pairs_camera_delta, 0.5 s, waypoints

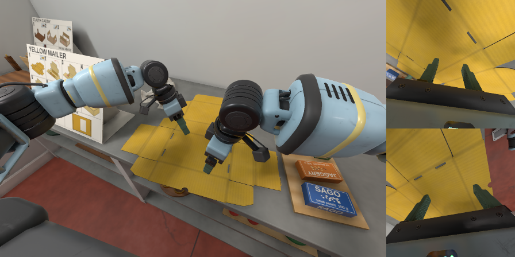R 67 77 435, -9 56 82, -51 68 -53, 100. L -32 -8 538, 38 72 58, -25 -53 81, 54. Base. Camera 1220, 0 -71 -71

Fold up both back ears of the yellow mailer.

R: position x=+51 y=-31 z=+31 rotation rx=-6.9 ry=+23.5 rz=+27.5 | L: position x=-31 y=-27 z=+20 rotation rx=-4.1 ry=-25.6 rz=-11.7 grip=+21
